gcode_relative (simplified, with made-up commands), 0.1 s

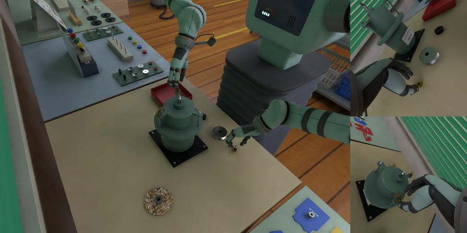R 423 -65 235, -1 0 -100, 91 42 0, 26, tips 13 20 104, 20 58 106, 5 59 105. L 303 156 43, 0 0 -100, -86 50 0, 26, tips 13 -20 105, 20 -59 105, 5 -58 105. Base. Camera 761 421 686, -38 -57 -73, -84 54 2

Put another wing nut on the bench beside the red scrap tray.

T1 G91 G1 X0.2 Y-0.2 Z-3.0 A-0.2 B-0.1 C-2.8 S25.7
T2 G91 G1 X0.0 Y0.0 Z0.0 A0.0 B0.0 C0.0 S25.6
